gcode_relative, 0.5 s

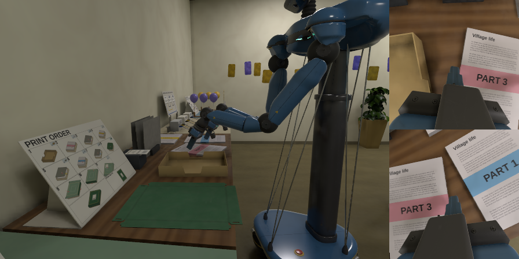R 514 -321 57, 44 -24 -86, -47 -89 0, 0. L 633 -98 57, 45 -24 -86, -47 -89 0, 0. Base. Camera 638 1112 395, -3 -98 -19, -100 4 -4

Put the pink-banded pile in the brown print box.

T1 G91 G1 X2.6 Y6.3 Z-35.0
T2 G91 G1 X-4.9 Y-9.2 Z-34.7
